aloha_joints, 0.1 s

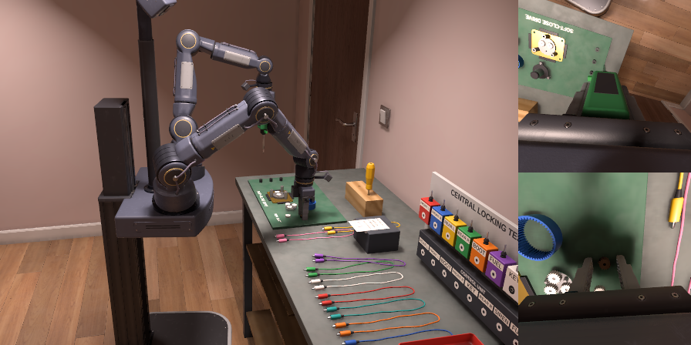R joints -15 59 3 86 -32 45 31, 511 -48 23, 0 0 -100, 17 -99 0, 36. L joints 2 3 -6 101 -21 74 -160, 381 329 286, 0 0 -100, -37 93 0, 42. Torso joints 585. Base. Camera 271 -1690 830, 4 93 -36, 100 -4 1
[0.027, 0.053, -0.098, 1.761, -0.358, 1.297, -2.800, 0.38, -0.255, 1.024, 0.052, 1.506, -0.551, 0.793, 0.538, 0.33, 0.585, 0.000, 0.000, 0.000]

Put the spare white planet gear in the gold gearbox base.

[0.026, 0.052, -0.097, 1.759, -0.358, 1.299, -2.798, 0.29, -0.256, 1.019, 0.053, 1.508, -0.549, 0.797, 0.538, 0.33, 0.586, 0.000, 0.000, 0.000]
